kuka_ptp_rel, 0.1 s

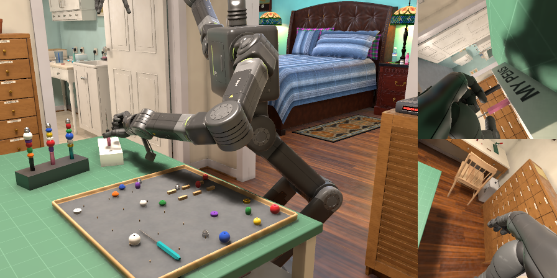R joints 3 129 31 91 120 -77 20, 417 -370 478, 0 0 -100, 100 0 0, 96, tips 15 -12 123, 21 106 124, 4 106 125, -13 107 122, -28 104 102. L joints 51 51 -72 112 104 -9 -128, 483 41 79, 86 -44 -25, 47 88 3, 13, tips 18 -27 107, 18 -67 108, 7 -44 74, -10 -41 65, -22 -39 58. Torso joints 257. Base. Camera 479 1350 423, -24 -93 -28, -97 26 -1

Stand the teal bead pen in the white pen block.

L: PTP_REL {A1 6.45, A2 1.16, A3 -5.38, A4 1.67, A5 -4.49, A6 2.11, A7 8.16}
